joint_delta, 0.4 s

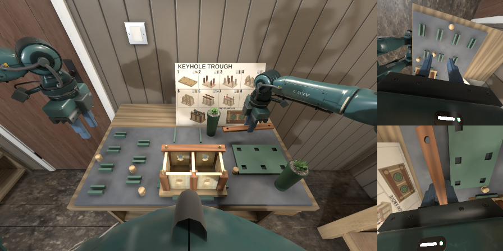R joints 84 39 -96 74 -93 79 -60, 555 -251 105, 1 0 -100, -100 -10 -1, 25. L joints 112 63 -109 111 -80 87 -44, 421 296 231, 0 -1 -100, 100 1 0, 37. Torso joints 445. Base. Head 0 45. Camera 111 0 556, 71 0 -71, 0 -100 0

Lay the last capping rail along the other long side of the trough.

R547515510693509554690475 B500500500
